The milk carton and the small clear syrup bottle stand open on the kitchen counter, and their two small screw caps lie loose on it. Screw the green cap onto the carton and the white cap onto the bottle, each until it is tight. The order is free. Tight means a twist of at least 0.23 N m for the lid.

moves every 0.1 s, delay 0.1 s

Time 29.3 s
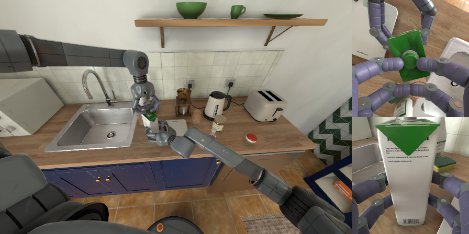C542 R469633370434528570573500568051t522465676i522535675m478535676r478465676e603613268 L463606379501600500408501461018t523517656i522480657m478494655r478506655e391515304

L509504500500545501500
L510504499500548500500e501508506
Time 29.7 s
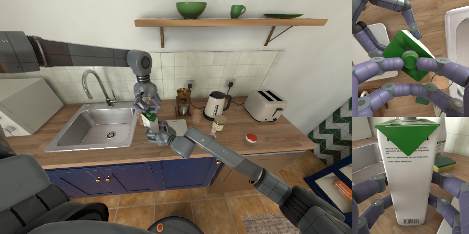C542 R468633370434528570573500568051t522465676i522535675m478535676r478465676e603613268 L466606379501600499403501523018t523517656i522480657m478494655r478506655e393517306

L507504493500549500500e498507503
L506504492500549500500e497507502
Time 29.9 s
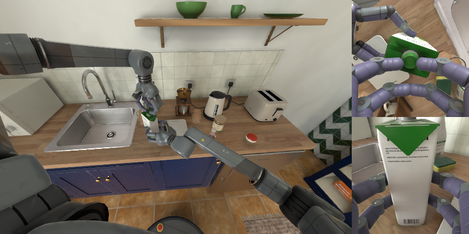C542 R468633370434528570573500568051t522465676i522535675m478535676r478465676e603613268 L468606379500600500413501549018t523517656i522480657m478494655r478506655e392518307

L505504491500549500500e495508500
L503504490500549500500
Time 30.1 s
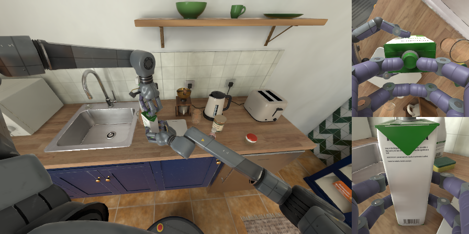C542 R468633370434528570573500568051t522465676i522535675m478535676r478465676e603613268 L469606377500600499444501583018t523517656i522480657m478494655r478506655e392520308

L501504489500549499500
L500504489500549499500i501531479
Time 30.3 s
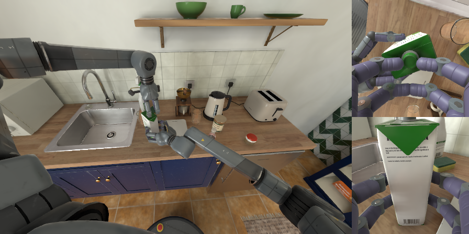C542 R468633370434528570573500568051t522465676i522535675m478535676r478465676e603613268 L470606375499600499477500597018t523518656i522480657m478494655r478506655e391521308

L498504490500549500500i501531479e491510497
L496504490499549500500i501531479e491512497
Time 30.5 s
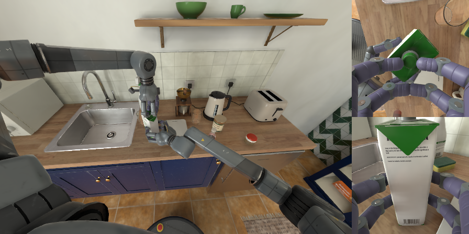C542 R468633370434528570573500568051t522465676i522535675m478535676r478465676e603613268 L470606374500600500504500600018t523518656i522480657m478494655r478506655e390522307

L494503492499549500500i501531479e490512496
L493503493499549499500i502531479
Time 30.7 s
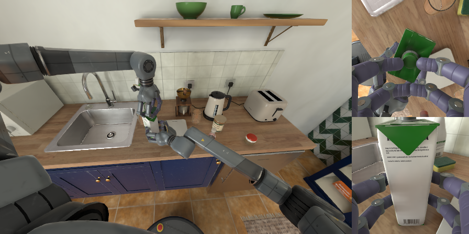C542 R468633370434528570573500568051t522465676i522535675m478535676r478465676e603613268 L470606371499600500548501587018t523517656i522480657m478494655r478506655e388524306

L491503494499549499500i502531478
L490504495500549500500i502531479
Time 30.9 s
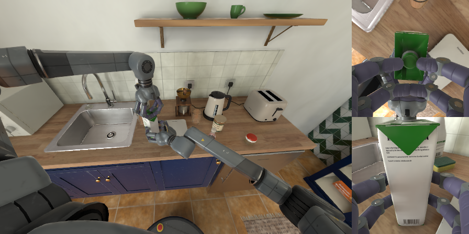C542 R468633370434528570573500568051t522465676i522535675m478535676r478465676e603613268 L469606370499600500577501564018t523517656i522480657m478494655r478506655e386526305

L490504497500549500500i502531478
L490504499499549500500i502531479e492512496
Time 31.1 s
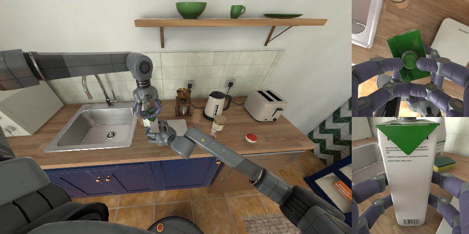C542 R469633370434528570573500568051t522465676i522535675m478535676r478465676e603613268 L467606369499600500595500532018t523517656i522480657m478494655r478506655e384528304

L489504502499549500500i502531479e493512497
L489504503499549500500i502531479e495509497
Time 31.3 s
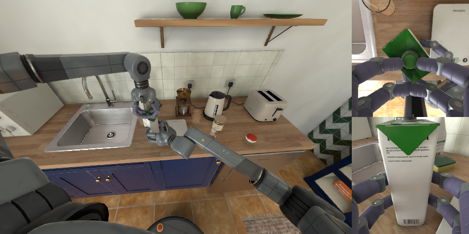C542 R469633370434528570573500568051t522465676i522535675m478535676r478465676e603613268 L465606368499600501600501505018t523517656i522480657m478494655r478506655e382530303

L491505504499547500500i502531479e498505499
L493505505499544500500i502531479e498506500
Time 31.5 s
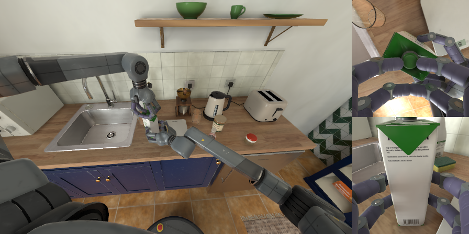C542 R469633370434528570573500568051t522465676i522535675m478535676r478465676e603613268 L463606369500600501592501460018t523517656i522480657m478494655r478506655e381532302

L494505506499537501500i502531479e499504501
L495505506499531501500i502531479
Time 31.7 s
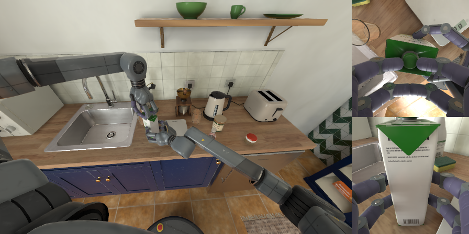C542 R469633370434528570573501568051t522465676i522535675m478534676r478465676e603613268 L462606370500600501574500432018t523517656i522480657m478494655r478506655e380533302

L496505505499527501500i502531479
L497505505499525501500i502531479
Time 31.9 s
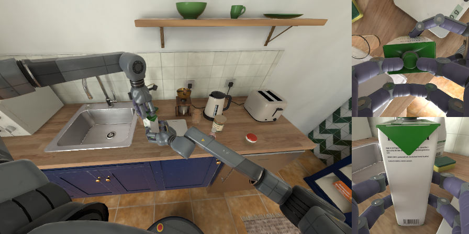C542 R469633370434528570573501568051t522465676i522535675m478534676r478465676e603613268 L461606371500600501556501417018t523517656i522480657m478494655r478506655e380533302

L497505505499524501500i502531479
L498505505499523501500t498479486i503531478
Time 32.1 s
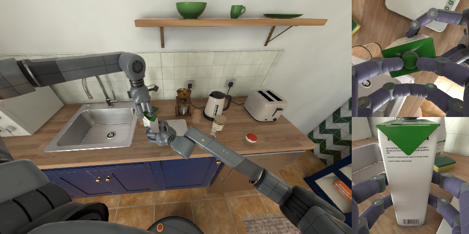C542 R469633370434528570573501568051t522465676i522535675m478534676r478465676e603614268 L460606372500600501540501408018t524517656i522480657m478494655r478506655e380533302

L498505505500524501500i503531478
L498505505500524501500i503531478
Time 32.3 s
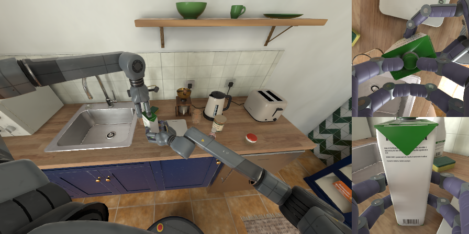C542 R469633370435528571574501568051t522465676i522534675m478534676r478464676e602614268 L460606373501600501524501403018t523518657i522480657m478494655r478506655e380533302

L497504504499523501500i503531479e502504504
L498504504499521501500t502479487i503531479e502503504
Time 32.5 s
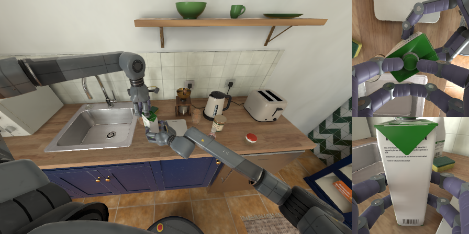C542 R468633370435528571574500568050t522465676i522534675m478534675r478464676e602614268 L460606373501600501507501400019t521518656i522480657m478494655r478506655e380533302

L499504504500516501500t502479487i502531479
L500504502500511501500i502531478
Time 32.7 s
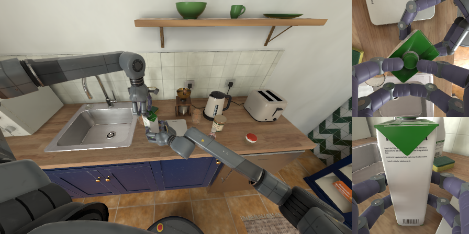C542 R469633370435528571574500568050t522465676i522534675m478534676r478464676e602614267 L460606374501600500491500400018t521518656i522480657m478494655r478506655e381534303

L500505501500506501500i502531478
Lt499479486i502531479
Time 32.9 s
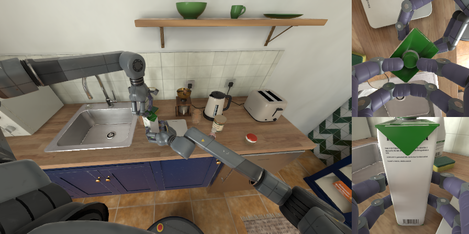C542 R469633370435528570574501568050t522465676i522534675m478534676r478464676e603614268 L459606375500600501483501401018t523518657i522480657m478494655r478506655e381534303

Li502531479
Li502531479
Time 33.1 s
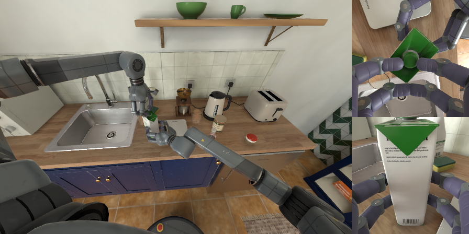C542 R469633370435528570574501568050t522465676i522534675m478534676r478464676e603614268 L459606375501600501482501402018t523518657i522480657m478494655r478506655e381534303

L500500501500500500500i502531479
Li502531479
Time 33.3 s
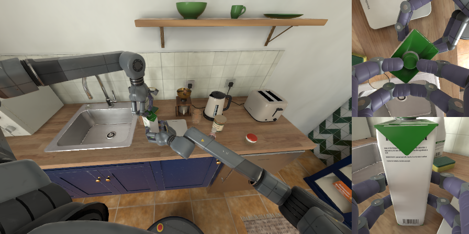C542 R469633370435528571574500568050t522465676i522534675m478534676r478464676e602614267 L460607375501600501482501402018t521518656i522480657m478494655r478506655e381534303

Li502531478
Li502531478
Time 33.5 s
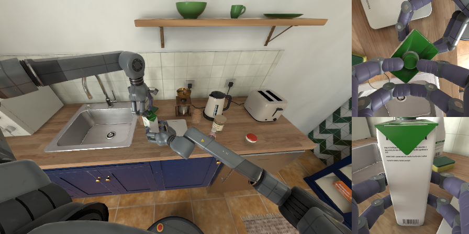C542 R469633370435528571574501567051t522465676i522534675m478534676r478464676e602614267 L459606375501600501483501401018t521518657i522480657m478494655r478506655e381534303

L500500500500500500500i502531478
Li502531478
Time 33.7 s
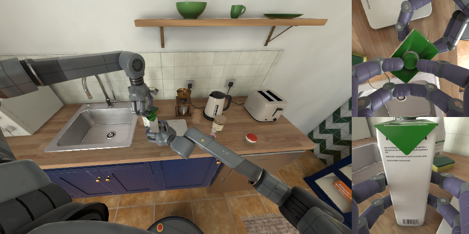C542 R469633370435528571574500567051t522465676i522534675m478534676r478464676e602614267 L459606375501600501483501401018t521518657i522480657m478494655r478506655e381534303

Lm500526480
Ri500485497m500484496r500518495 Lm500525480r500474479
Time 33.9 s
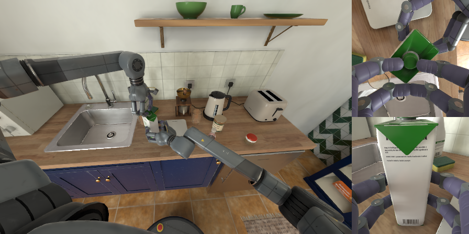C542 R469633370435528571574500568051t522465676i522534675m478534676r478464676e602614267 L459606375501600501484501401018t521518657i522480657m478494655r478506655e381534303

L500500500500500500500r500475479
Lm500524480r500476479
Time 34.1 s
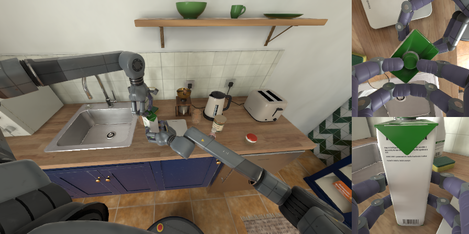C542 R469633370435528571574500568051t522465676i522534675m478534676r478464676e602614267 L459606375501600501484501401018t521518657i522480657m478494655r478506655e381534303

Lm500523480
Lr500477479
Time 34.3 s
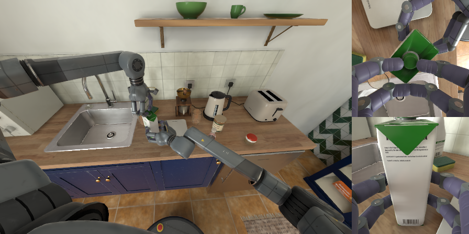C542 R469633370435528571574500568051t522465676i522534675m478534675r478464676e602614267 L459606375501600500485501401018t521518657i522480657m478494655r478506655e381534303

Lm500522481r500478480
Rt500507498i500492498m500491498r500510497 L500501500500502500500t501488493i500519489m500511490r500489490
Rt500501500i500499500m500499500r500501500 L500503500500504501500t500499499i500502499m500496500r500504500
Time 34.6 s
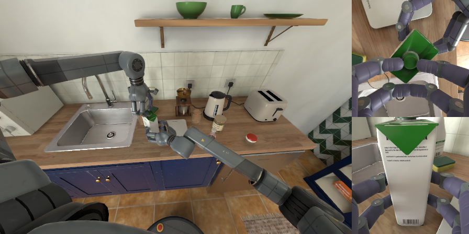C542 R469633370435528571574500568051t522465676i522534675m478534675r478464676e602614267 L459606375501600500485501401018t521518657i522480657m478494654r478507654e381534303

R500500500500500500500t500499500i500501500m500501500r500499500 L500504500500504501500t500501500i500499500m500492501r500507501
Rt500498500i500502500m500502500r500498500 L500502500t500503500i500497500m500491502r500509502
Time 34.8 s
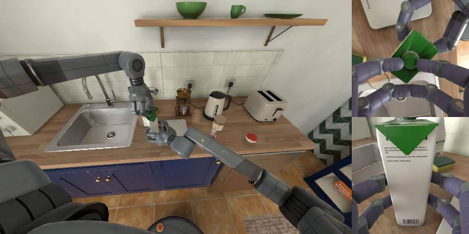C542 R469633370435528570574500568052t522464676i522535675m478535676r478464676e603614267 L459606375501600501482501402018t521518657i522481657m478493653r478507653e381534303

Rt500497500i500503500m500503500r500497500 L499500500t500504500i500496500
Rt500493500i500507500m500507500r500493500 Lt500507500i500493500m500490501r500510501
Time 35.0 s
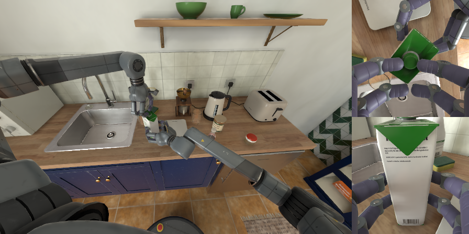C542 R469633370435528571574500567055t522462676i522536675m478536676r478462676e602614267 L459607375501600501481501402020t521519656i522480657m478487654r478512654e381534303

R501499499t500489500i500511500m500512500r500489500 Lt500511501i500489500m500484501r500517501
R503497496t500492500m500510500r500492500 Lt501506500i500493499r500514500
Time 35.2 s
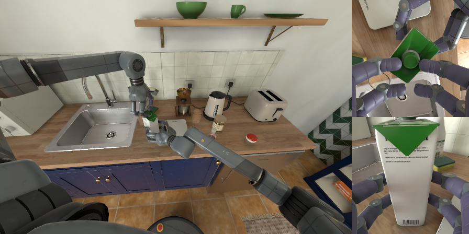C542 R469633370435528571574500568060t522460676i522539675m478539676r478460676e603614267 L459607375500600500481501402027t521522656i522477657m478483655r478517655e381534303

R507495492500499500500 L501499499i500498499r500509500
R511492488 L501498500m500497500r500502500
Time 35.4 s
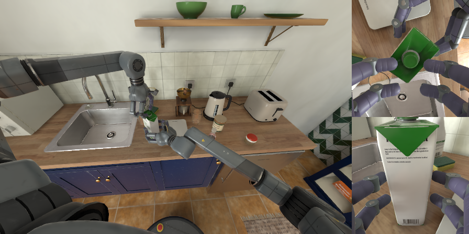C542 R469632369435528571574500568072t522454676i522544675m478545676r478454676e603614267 L459607375500600500481501402038t521528657i522471657m478475655r478525656e381534303

R515489484 L500493499m500500501
R519485479 L500484496i500501500
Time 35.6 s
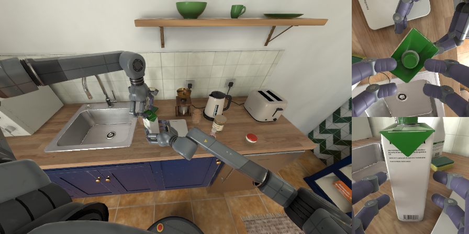C542 R471631367434528570573500568077t522452676i522548675m478548676r478452676e606613265 L460606375500600500481501402039t522529656i522471656m478470655r478530655e381534303

R522481476 L499476490500499500500m500501500r500499500
R522477475 L497470484m500501500
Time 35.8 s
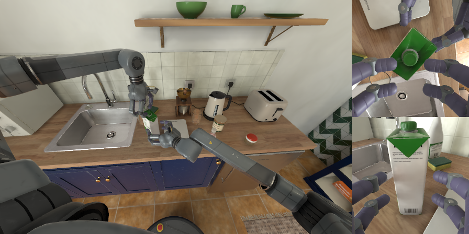C542 R475628362434528570573501568077t522452676i522548675m478548676r478452676e611612262 L459603374500600500481501402038t522529656i522471656m478470656r478530656e381533302

R521476477 L496469481
R518478480 L496472480m500502500r500499500
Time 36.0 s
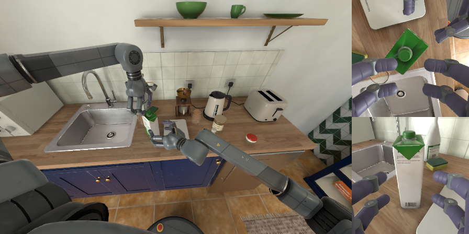C542 R480623357434528570573500568077t522452676i522548675m478548676r478452676e616610258 L459597371500600501481501402038t522529656i522471656m478470656r478529656e379533300

R514481485 L497479482m500501500
R510486490 L498486487
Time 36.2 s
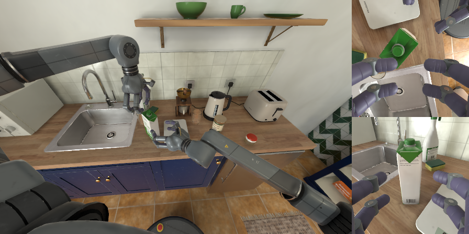C542 R485618352434528570573500568077t522452676i522548675m478548676r478452676e621607255 L458590366501600501481501402038t522529656i522471656m478471656r478529655e377534297

R506492494 L498492493
L499497497
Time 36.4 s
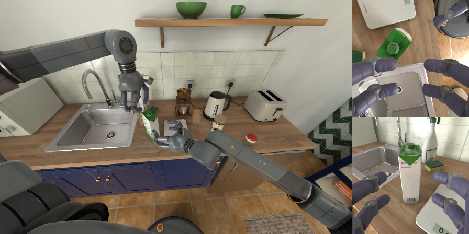C542 R487615350434528570573500568077t522452676i522548675m478548676r478452676e623605253 L457587363501600501481501402038t522528656i522471656m478472656r478529655e376534296

R500499500
hold
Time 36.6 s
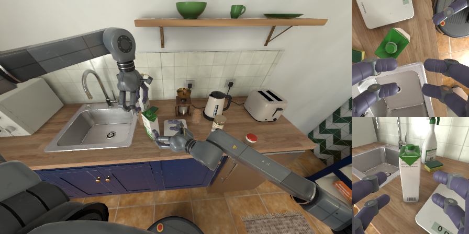C542 R488614349434528570573501568077t522452676i522548675m478548676r478452676e624605252 L457586362500600501481501402038t522528656i522471656m478472656r478529655e375534295

hold
hold
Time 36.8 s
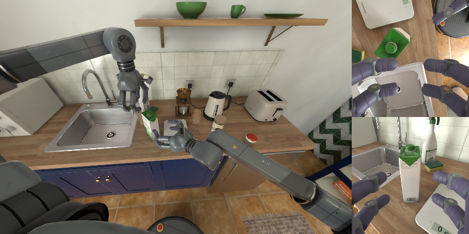C542 R488614349434528570573501568077t522452676i522548675m478548676r478452676e624605252 L457586362500600500481501402038t522528656i522471656m478472656r478529655e376534295

hold
hold
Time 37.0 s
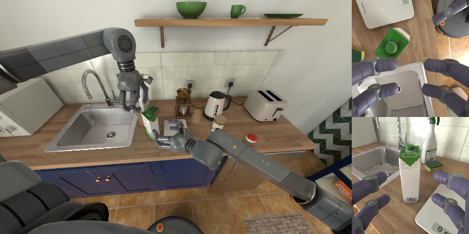C542 R488614349434528570573500568077t522452676i522548675m478548676r478452676e624605252 L457586362500600500481500402038t522528656i522471656m478472656r478529655e376534295

hold
hold
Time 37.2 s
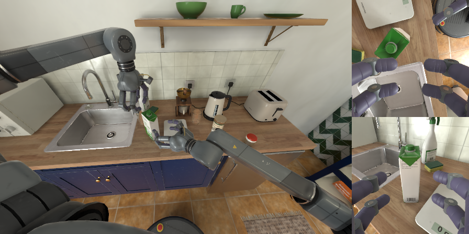C542 R488614349434528570573500568077t522452676i522548675m478548676r478452676e624605252 L457586362500600500481500402038t522528656i522471656m478472656r478529655e376534295

hold
hold
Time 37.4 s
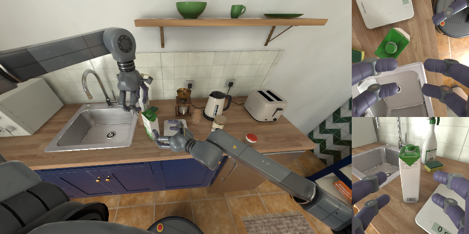C542 R488614349434528570573500568077t522452676i522548675m478548676r478452676e624605252 L457586362500600500481500402038t522528656i522471656m478472656r478529655e376534295

done
